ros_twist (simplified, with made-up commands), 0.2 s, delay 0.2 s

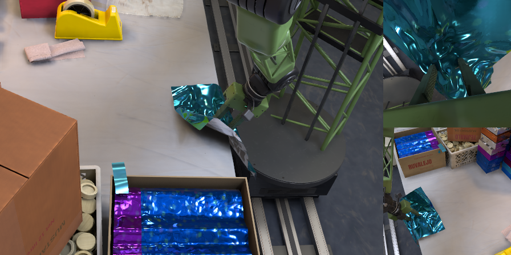R 564 0 743, 31 -30 -90, 65 -63 43, 48. Base. Camera 1455 486 1821, -56 -37 -74, -65 75 13

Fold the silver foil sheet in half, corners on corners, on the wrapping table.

twist: {linear: {x: 0.001, y: -0.002, z: -0.010}, angular: {x: -0.28, y: -0.27, z: 0.00}}
gripper: {position: 0.048}
cmd_vel: {linear: {x: 0.000, y: 0.000}, angular: {z: 0.00}}
